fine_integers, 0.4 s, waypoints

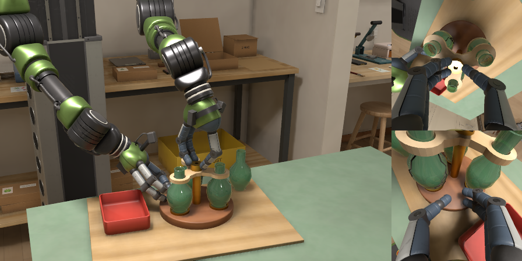R 570 28 45, 67 42 -61, 67 -70 25, 20, tips 0 -19 146, 12 18 147, -12 18 146. L 627 79 135, -10 -3 -99, 95 30 -11, 18, tips 0 18 144, 12 -17 146, -12 -17 146. Base. Camera 1417 -418 561, -79 49 -35, 53 85 1
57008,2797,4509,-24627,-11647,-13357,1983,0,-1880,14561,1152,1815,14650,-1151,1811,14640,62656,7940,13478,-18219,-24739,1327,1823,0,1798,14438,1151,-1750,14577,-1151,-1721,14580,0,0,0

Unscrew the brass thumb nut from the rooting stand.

56900,2774,3827,-24738,-11726,-13290,2858,0,-2699,14819,1152,1845,14679,-1151,1845,14679,62563,7989,13295,-8872,-29738,1619,353,0,-275,13474,1152,-26,13908,-1152,-162,13980,-6,-10,-1
